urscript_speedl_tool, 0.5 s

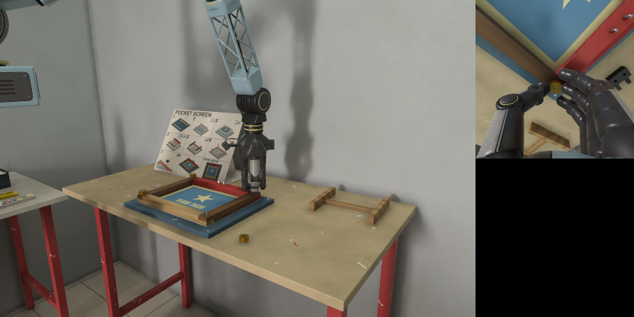R 46 366 1077, 0 100 2, -1 -2 100, 20, tips 0 -20 176, 30 15 177, 0 23 179, -30 15 177. Camera 433, -1 25 97, 100 2 0

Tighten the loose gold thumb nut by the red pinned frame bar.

speedl(in_tool([-0.001, 0.000, -0.003, 0.00, 0.01, -0.35]), a=5)
rq_move(222)
set_thumb([0.000, -0.017, 0.004])
set_index([0.000, 0.006, 0.000])
set_middle([0.000, 0.019, 0.004])
set_ring([0.000, 0.003, 0.000])
